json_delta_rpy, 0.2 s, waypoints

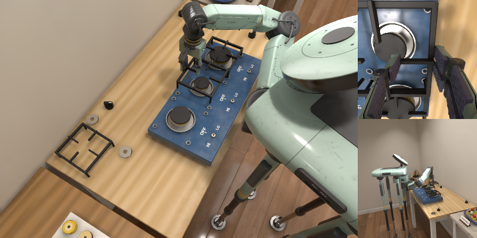R 566 24 166, 1 0 -100, 94 34 1, 49. Base. Camera 59 518 983, 38 -32 -87, -65 -76 0

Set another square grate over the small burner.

{"arm": {"position": {"x": 0.0, "y": 0.3, "z": -18.2}, "rotation": {"roll": -0.2, "pitch": 0.6, "yaw": -0.1}, "grip": 0.32}, "base": {"forward": -0.1, "left": -0.1, "turn_left": 0.0}}
